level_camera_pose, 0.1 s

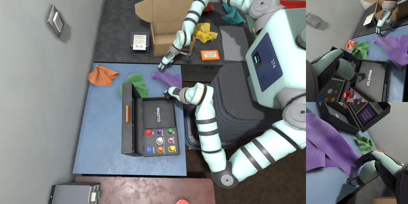R 90 839 573, -5 100 -3, -82 -5 -57, 44, tips 13 11 104, 18 67 106, 4 68 106. L 105 698 311, 0 100 0, 82 0 -57, 30, tips 13 -18 104, 17 -60 105, 4 -60 106. Base. Camera 870, 2 92 39, 100 -2 0
R522710393495600497418495443044t500500500i500500500m500500500 L526674328500600500582500443030t500500500i500500500m500500500 B500500500

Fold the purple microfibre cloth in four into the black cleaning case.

Rm500499500 L526674328500600500582500443029
